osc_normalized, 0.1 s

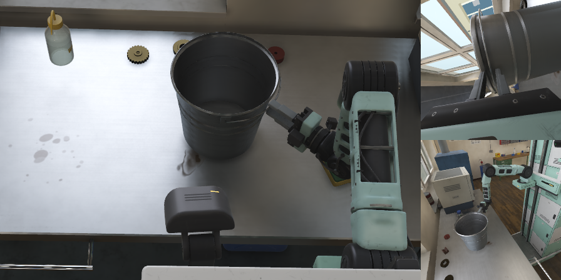R 781 5 235, 63 78 5, 0 6 -100, 22. Camera -279 238 1635, 57 -4 -82, -1 -100 5

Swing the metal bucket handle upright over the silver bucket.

[0.000, 0.000, 0.000, 0.000, 0.000, 0.000, 1.00]
